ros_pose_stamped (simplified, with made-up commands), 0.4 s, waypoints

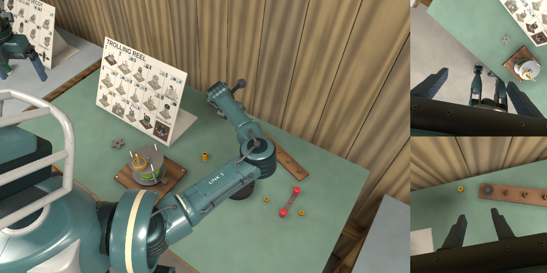R 614 -392 119, 41 -24 -88, -49 -87 1, 46. L 438 208 415, 0 0 -100, 0 -100 0, 110. Base. Camera -223 -403 990, 64 9 -77, 11 -99 -3
right_pose: {position: {x: 0.6136, y: -0.3917, z: 0.1193}, orientation: {x: 0.937, y: -0.246, z: 0.238, w: 0.066}}
right_gripper: {position: 0.0464}
left_pose: {position: {x: 0.4380, y: 0.2081, z: 0.4150}, orientation: {x: 1.000, y: 0.001, z: -0.002, w: 0.002}}
left_gripper: {position: 0.1100}
base: {forward: 0.0000, left: 0.0000, turn_left: 0.000}

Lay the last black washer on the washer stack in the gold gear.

right_pose: {position: {x: 0.6624, y: -0.4528, z: 0.0717}, orientation: {x: 0.935, y: -0.246, z: 0.249, w: 0.067}}
left_pose: {position: {x: 0.4380, y: 0.2083, z: 0.4150}, orientation: {x: 1.000, y: 0.001, z: 0.001, w: 0.000}}
base: {forward: -0.0005, left: 0.0003, turn_left: 0.000}
